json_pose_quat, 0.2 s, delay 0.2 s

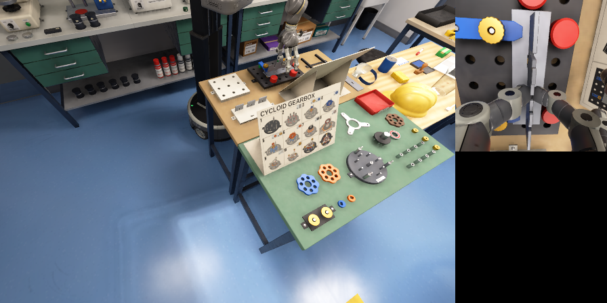R 509 -23 931, 6 -4 -100, 89 -46 7, 0, tips 0 -11 175, 30 95 176, 0 9 178, -30 96 176. Base. Camera 853 -1098 1588, -29 45 -84, 81 59 4
{"arm": {"position": [0.509, -0.023, 0.931], "rotation": [0.032, 0.853, 0.520, 0.018], "gripper": 0.000, "thumb": [0.000, -0.011, 0.175], "index": [0.030, 0.095, 0.176], "middle": [0.000, 0.009, 0.178], "ring": [-0.030, 0.096, 0.176]}, "base": [0.000, 0.000, 0.000]}

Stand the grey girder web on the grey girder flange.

{"arm": {"position": [0.509, -0.023, 0.930], "rotation": [0.038, 0.853, 0.521, 0.025], "thumb": [0.000, 0.009, 0.165], "middle": [0.000, -0.021, 0.160]}}
